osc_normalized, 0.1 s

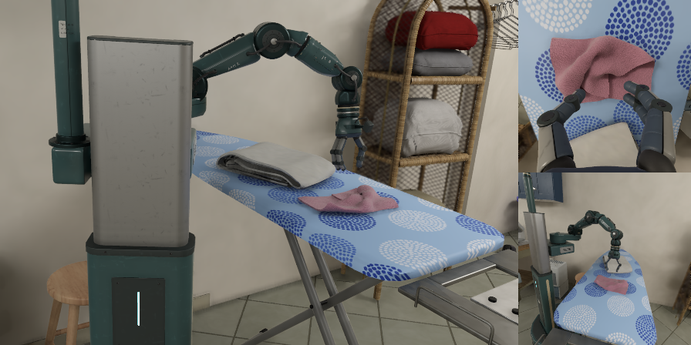R 178 -514 1013, -17 -10 -98, -49 87 0, 50, tips 0 -33 122, 10 31 123, -10 32 123. Camera -1167 -163 1385, 95 -8 -29, -6 -100 6

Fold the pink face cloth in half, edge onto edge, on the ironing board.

[0.008, -0.007, -0.045, 0.021, -0.031, -0.013, 0.01, 0.000, 0.000, 0.000, 0.000, 0.000, 0.000, 0.000, 0.000, 0.000]
